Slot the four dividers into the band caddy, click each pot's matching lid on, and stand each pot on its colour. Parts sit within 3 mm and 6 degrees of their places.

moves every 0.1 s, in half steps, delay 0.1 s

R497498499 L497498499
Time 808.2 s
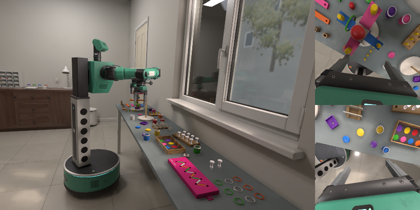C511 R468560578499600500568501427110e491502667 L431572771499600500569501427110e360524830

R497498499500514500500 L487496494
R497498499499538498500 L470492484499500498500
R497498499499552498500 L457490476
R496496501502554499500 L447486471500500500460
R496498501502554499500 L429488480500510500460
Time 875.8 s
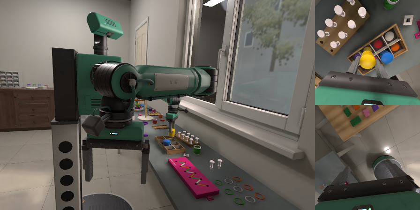C511 R480560339500600500400500500110e539505409 L528602540500600500458500409046e480534619

L498560501
L497544502
L498526501
L498510501
hold
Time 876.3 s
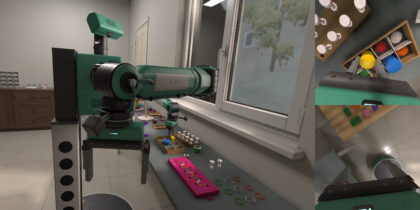C511 R480560339500600500400500500110e539505409 L528614540500600500458500409046e479541617

hold
L497500502500500500512
hold
hold
hold
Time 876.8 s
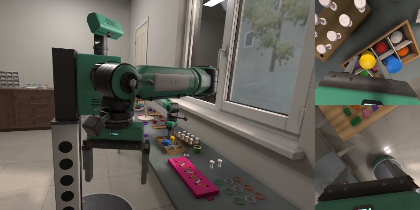C511 R480560339500600500400500500110e539505409 L528614540501600500458500409058e478541617

L498484501500500500504
L498458501e507478503
L496444527500498500500e494466523
L492446570499496498500e466464554
L486462605499494498500e442472572
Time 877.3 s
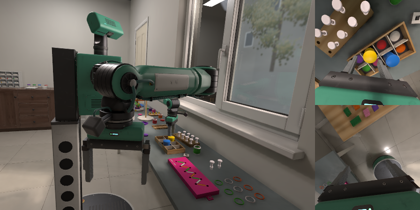C511 R480560338500600500400500500110e539505409 L528606545501600500459501409062e478537620

L485482621499492498500e431480573
L485494625499492498500e426480569
L486498627499492498500
L485498625499494498500
L485498625499494498500
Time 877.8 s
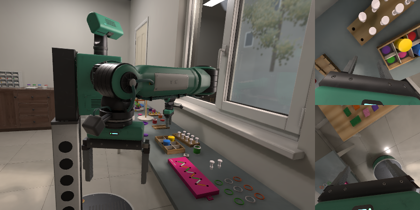C511 R480560339500600500400500500110e539505409 L525602578502600499465500406062e459530640

L486498627501492497500
L486500627501492497500e434480535
L484498624499492498500
L486498627501492497500
L485498625501494497500
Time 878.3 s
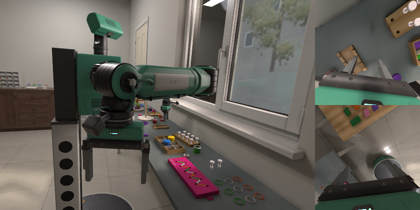C511 R480560339500600500400500500110e539505409 L521602613504600498472500404062e438526651

L485498625501494497500
L485498625501492497500e465486512
L487498624501492497500
L487498624501492497500
L486498623500494500500
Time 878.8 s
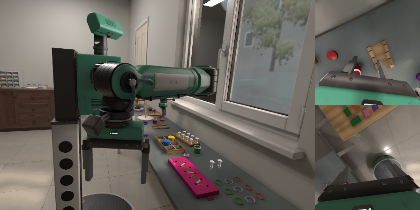C511 R480560339500600500400500500110e539505409 L518602648507600498479500402062e425523655

L486500623502494499500
L487504622501494497500
L489516606e518508495
L495532583e532514491
L502542554e535520488
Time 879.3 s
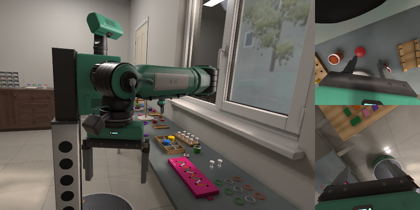C511 R480560339500600500400500500110e539505409 L515605680507600498483499401062e424524655

L504544528
L504530509
L501510502
L499500498
hold
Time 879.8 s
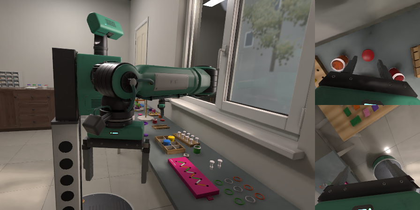C511 R480560339500600500400500500110e539505409 L516613686507600498483500402062e430528653

hold
hold
hold
L499498496
hold
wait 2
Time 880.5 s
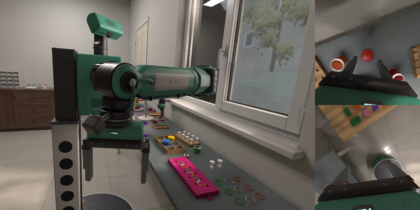C511 R480560339500600500400500500110e539505409 L516613686508600499483500402062e430528653

L499516498
L502534499
L502542499
L502538499
L499528498
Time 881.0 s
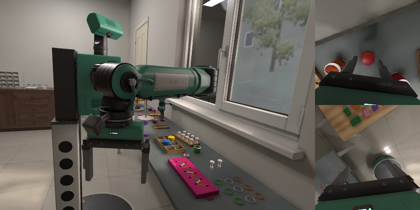C511 R480560339500600500400500500110e539505409 L517621686507600499483500402062e432531652

L497514499
hold
L499500498
L499498498502500499472
L499498498
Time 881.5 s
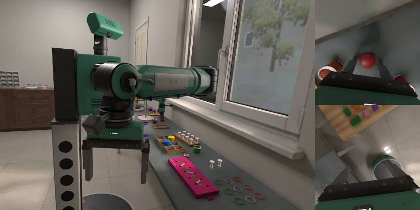C511 R480560339500600500400500500110e539505409 L517624686508600499483500402062e433534651

hold
hold
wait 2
L497470499
L495440496497500499500
L481414482e463454520
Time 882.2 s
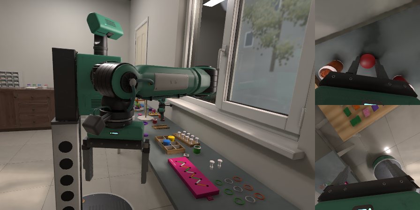C511 R480560339500600500400500500110e539505409 L517622685508600499483501402046e432533652

L467408457
L452428431
L443462411
L444488410
L452502421
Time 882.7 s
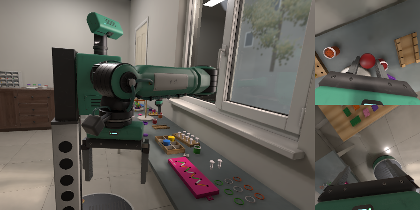C511 R480560339500600500400500500110e539505409 L507603672509600499483500401046e414522657

L465510441
L476512461
L486508478
hold
hold
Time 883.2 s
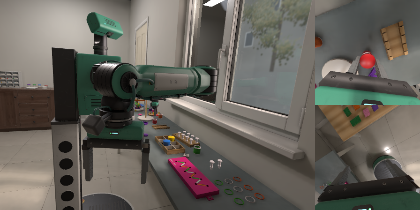C511 R480560339500600500400500500110e539505409 L499605658508600498483500401046e406521658

hold
L494518502501500502500
L489536502
L489540502502498499500
L491532501502498499500
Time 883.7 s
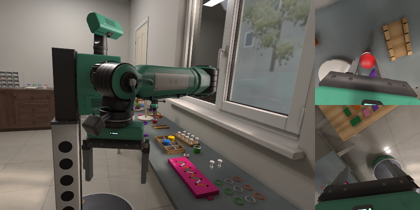C511 R480560339500600500400500500110e539505409 L498610658507600498483500401046e406522658

L496526501
L497522499
L497520499e512502499
L497524499
L497526499
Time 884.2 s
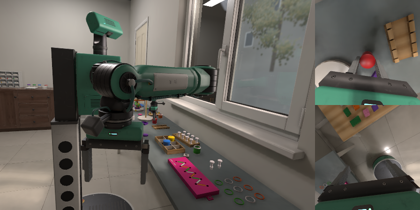C511 R480560338500600500400500500110e539504409 L497615658508600499484501401046e407523657

hold
hold
hold
L497488499
L498448497
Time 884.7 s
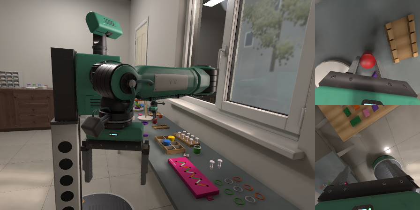C511 R480560338500600500400500500110e539505410 L497615658508600499484501401046e407523657

L505406482500504500500
L505396458500506500500
L518418426500506500500
L527452400500506500500e536494500
L533482387500506500500e554500498
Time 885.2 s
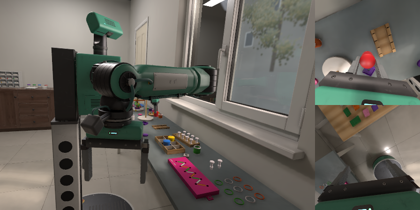C511 R480560339500600500400500500110e539505409 L500594646508600499480501402046e405519658

L534494381498506501500
L532498382498506501500
L531500381500508500500
L531500381500508500500
L530500383500506500500e586512478
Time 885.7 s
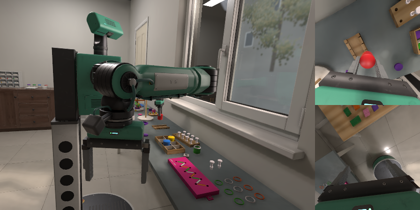C511 R480560339500600500400500500110e539505409 L510593613507600499473501404046e422521656

L532500382499506498500
L532498382499506498500
L529500382498506501500
L531500381498506501500
L533500384500506500500e596516443
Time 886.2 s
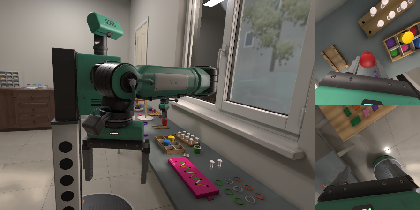C511 R480560339500600500400500500110e539505409 L519593580507600498468500405046e446526648

L531498385499508498500e593510438
L530498383499508498500e589514431
L530500383500506500500e586516423
L531500385500506500500e582510418
L529504392499506498500
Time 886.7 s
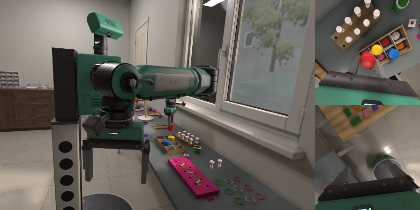C511 R480560338500600500400500500110e539505409 L528593548506600498462501407046e472530629

L524510407499504498500
L519516427499504498500
L510524454
L503528476
L501518490
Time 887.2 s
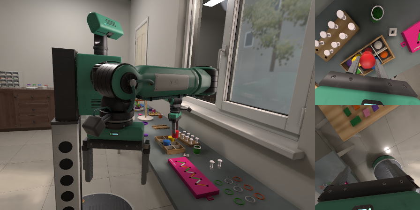C511 R480560338500600500400500500110e539505409 L534598527507600498459501409046e485534611

hold
hold
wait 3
L496498505
hold
hold
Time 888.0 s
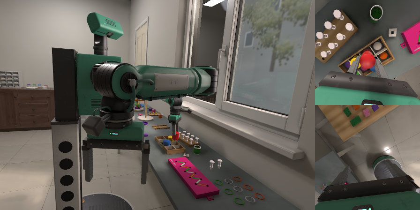C511 R480560338500600500400500500110e539505409 L534600527507600497459501409046e486536610

L498498501
hold
L498502501500502500500
L496518501
L493538500498502501500
L494550499
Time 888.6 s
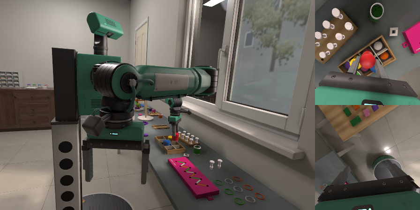C511 R480560338500600500400500500110e539505409 L533603527507600497458500409046e485537610

L497550499499500498500e496522493
L498536501
L498520501
L498508501
hold
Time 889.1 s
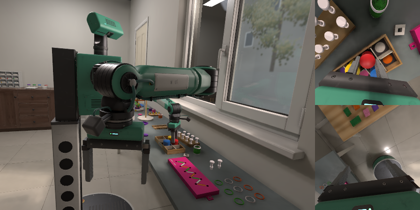C511 R480560339500600500400500500110e539505409 L533613527507600497457500410046e484542609

hold
hold
L497500502500500500512
hold
hold
hold
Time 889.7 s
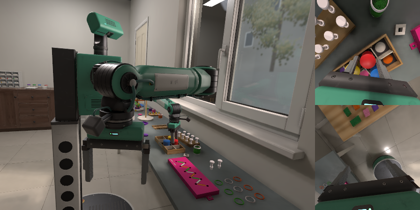C511 R480560339500600500400500500110e539505409 L533614527507600497457500410058e484542609

L498482501500500500504
L497458502
L482446524
L456452561
L436466588e446472582
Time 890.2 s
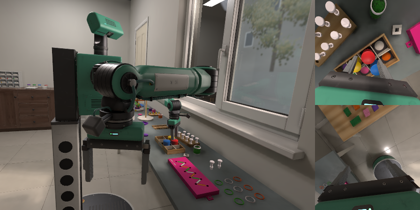C511 R480560338500600500400500500110e539505409 L532606529507600497457500410062e483539612

L428484601501500502500
L426496602
L425502603
L425502603501500502500
L425500603e398474571
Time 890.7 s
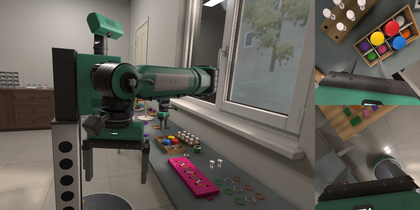C511 R480560339500600500400500500110e539505409 L513602555507600497457500410062e462534636

L425500603501500502500
L425500603
L425500603501500502500
L425500603502500503500
L428500604
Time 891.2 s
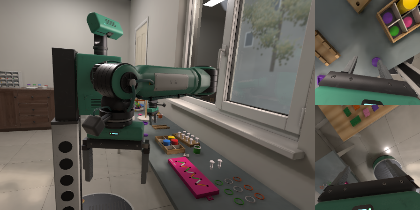C511 R480560339500600500400500500110e539505409 L493602584506600498457500410062e430527653

L430500604
L433500605
L434500607501500502500
L439498611
L443498613501500502500
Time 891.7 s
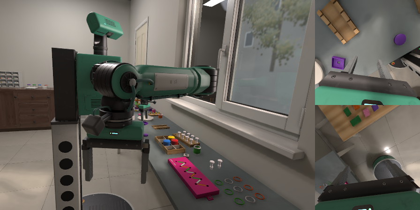C511 R480560339500600500400500500110e539505409 L474602613504600498457500410062e395518658

L446498613
L449498614501500502500
L453498616
L457498615
L458498617503498501500
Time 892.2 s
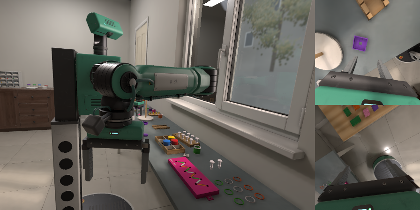C511 R480560339500600500400500500110e539505409 L460602646503600498457499410062e373510654

L456498618
Re503500501 L457498615501500502500e487502494
L456496618
L456496618501500502500
L457498615504500502500
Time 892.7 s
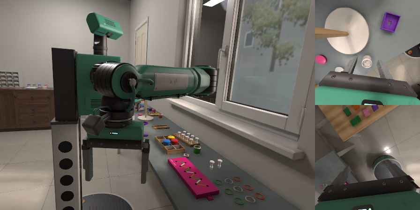C511 R480560339500600500400500500110e539505409 L448602679502600498458499409062e367508651

L459500614
L459504614
L463516599501500502500
L474534575
L481542551
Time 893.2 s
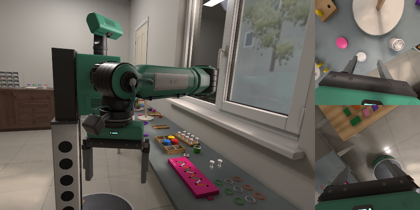C511 R480560339500600500400500500110e539505409 L437604710500600499458499409062e373510654

L491542526503500501500
L496532508
L499512498
hold
hold
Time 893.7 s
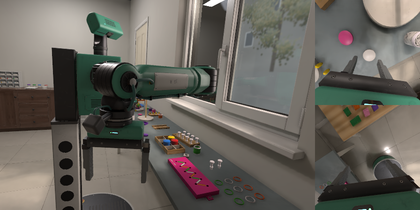C511 R480560339500600500400500500110e539505409 L434613717500600500458500409062e380514656

hold
hold
hold
L501498494
hold
hold
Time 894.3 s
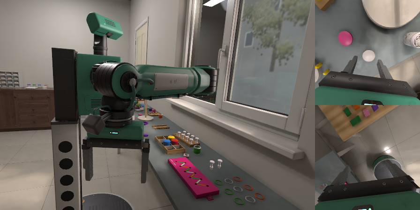C511 R480560339500600500400500500110e539505409 L435613717500600500458500409062e380514655

hold
L497516495
L496534493
L497540495
L497536495
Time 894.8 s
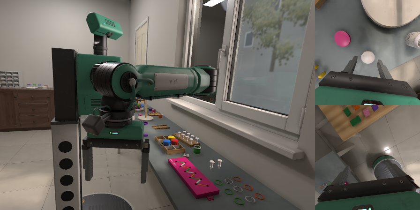C511 R480560339500600500400500500110e539505409 L434618716500600500458500409062e381514656

L498526497
L499514498
L499506498
hold
hold
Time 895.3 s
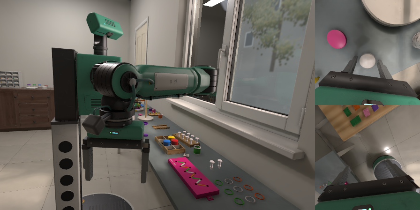C511 R480560339500600500400500500110e539505409 L434624716500600500458500409062e384517656

L499496498500500500472
hold
hold
hold
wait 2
L501474497
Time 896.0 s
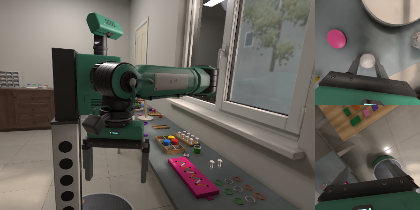C511 R480560339500600500400500500110e539505409 L434623716500600500458500409046e384517656

L502446496
L502422482
L505412461
L514430431
L523454405
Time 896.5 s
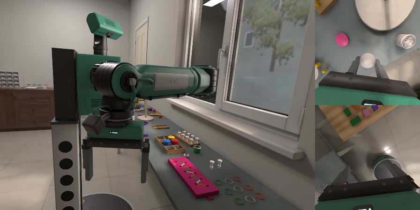C511 R480560339500600500400500500110e539505409 L435606710500600501458501409046e375511654

Re503500501 L525478394e461490485
L522494396e471496488
L521502409e484498494
L515506425
L513510443
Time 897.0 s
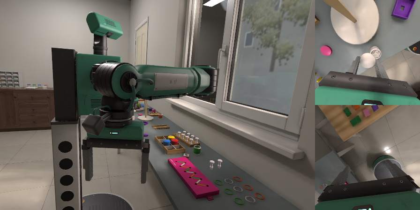C511 R480560339500600500400500500110e539505409 L442603684500600501458501409046e365507650

L509512463
L504508481
hold
hold
hold
hold
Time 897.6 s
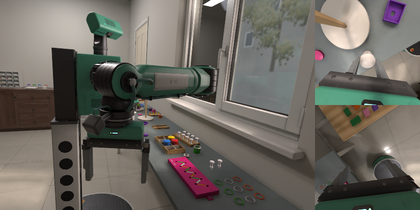C511 R480560339500600500400500500110e539505409 L443605677500600500458500409046e365507651

L483508504
L471522507
L479534504
L494540502
L500534500
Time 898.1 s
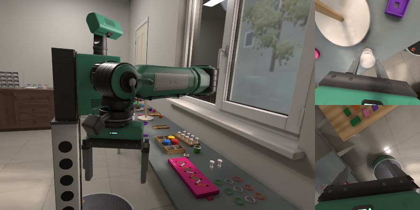C511 R480560339500600500400500500110e539505409 L439611678500600500458500409046e364507650

L500526500
L497522499
L497528499
L497530499
hold
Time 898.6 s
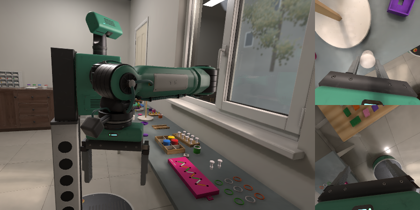C511 R480561338500600500400500500110e539505409 L440614678500600501458501409046e367508652

hold
hold
L497484499
L499446496
L508408483
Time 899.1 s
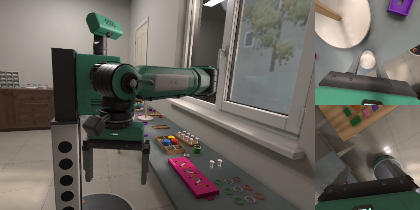C511 R480560339500600500400500500110e539505410 L440612678500600500458500409046e367508651

L516396463e467494486
L535418433
L553450409
L560478399
L562492396
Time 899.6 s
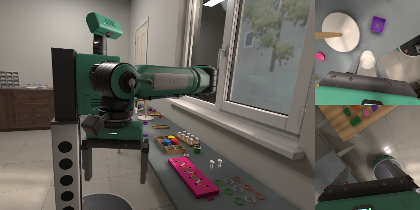C511 R480560339500600500400500500110e539505409 L450593662500600501458501409046e362506649

L561500394
L560500392
L562498391
L561498394
L562500396
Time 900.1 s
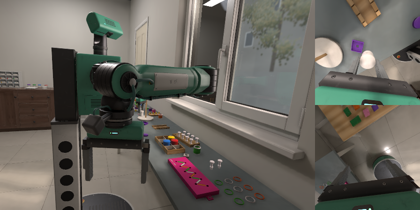C511 R480560339500600500400500500110e539505409 L467592632500600501458501409046e378511655

L561500394e608526514
L562498391e617524509
L562498396e623524500
L561500394
L563498393
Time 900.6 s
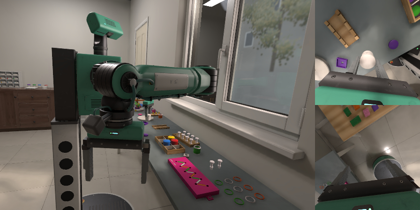C511 R480560339500600500400500500110e539505409 L485593603500600501458501409046e408518658

L560498395
L561498394
L561500394e626520451
L561500397
L561498397
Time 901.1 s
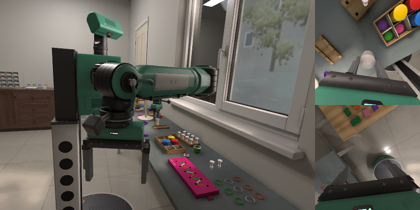C511 R480560339500600500400500500110e539505409 L503593574500600501458501409046e444526649

L560498395
L560498395e602514419
L561498394e595512415
L561498397e585508412
L561498397e579508406
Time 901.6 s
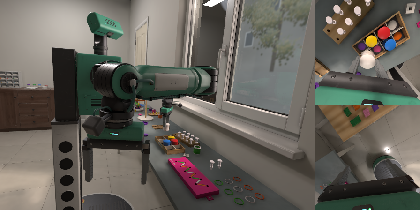C511 R480560338500600500400500500110e539505409 L520593544500600501458501409046e473530628

L559498401e569506406
L556502404497500499500e559508405
L549508419e545508417
L538516434
L525524459
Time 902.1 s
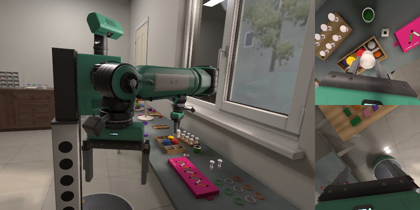C511 R480560338500600500400500500110e539505409 L536595518500600500458500409046e491532602

L513526479
L504518492
hold
hold
hold
hold
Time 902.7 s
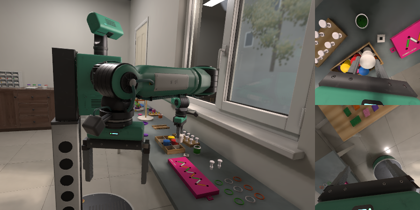C511 R480560339500600500400500500110e539505409 L539599513500600500458500409046e494535594

L497498502
L496498505
hold
hold
hold
L496520501
